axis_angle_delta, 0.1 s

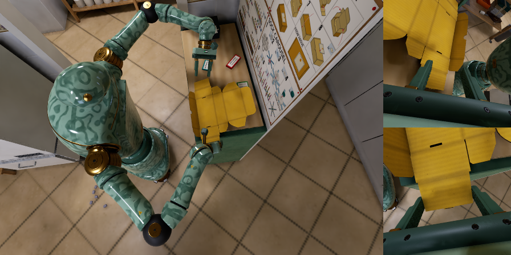R 532 -174 31, 29 40 -87, 95 0 31, 88. L 540 176 128, -20 -71 -68, -96 1 28, 56. Base. Camera 469 -402 911, -2 35 -93, 99 -12 -7

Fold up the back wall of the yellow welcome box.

right position: -0.3 0.0 0.7; rotation: -0.02 -1.00 0.01 7.3; gripper: 8.4
left position: 2.2 0.5 0.0; rotation: -0.12 0.99 0.08 6.6; gripper: 5.9
base: 0.0 0.0 0.0
